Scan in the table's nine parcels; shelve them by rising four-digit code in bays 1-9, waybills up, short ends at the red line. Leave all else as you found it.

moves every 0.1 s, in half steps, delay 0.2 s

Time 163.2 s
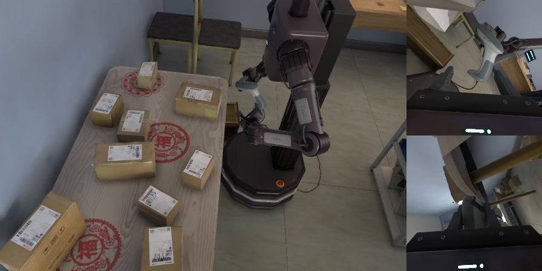C549 R569791596431500428524595478037e652718662 L580794555505531595565427521084e621728446

hold
hold
hold
R500494498 L500494500
R500486498e502488500 L500486500e498488498
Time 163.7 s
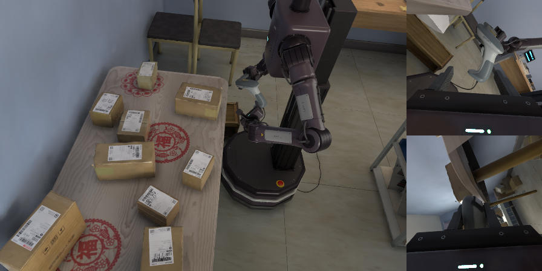C549 R569788596431500428524595478037e652715662 L580791555504531595565427521084e621724447

R502476500e500476500 L500478498e498476500
R502468500e500466500 L500468498e500468502
R500460500e500460500 L500458500e500462500
R500450500e504454502 L502450500e500456496
R500450500e504454502 L502452500e500456496
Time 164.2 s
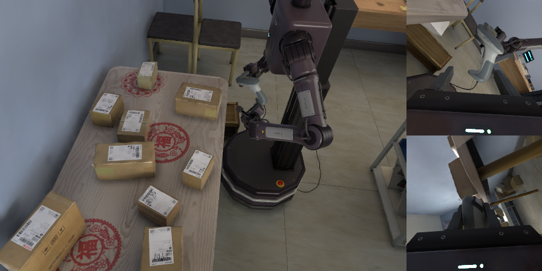C549 R569782596431500428524595478037e652710662 L580785555504531595565427521084e621720447

R500454500e502456500 L500456500e500458498
R500456500e502458500 L500458500e500460500
R502462498e500462498 L500462500e500462500
R502462498e500462500 L502462500e500462500
R500460500e500462500 L500462500e500462500
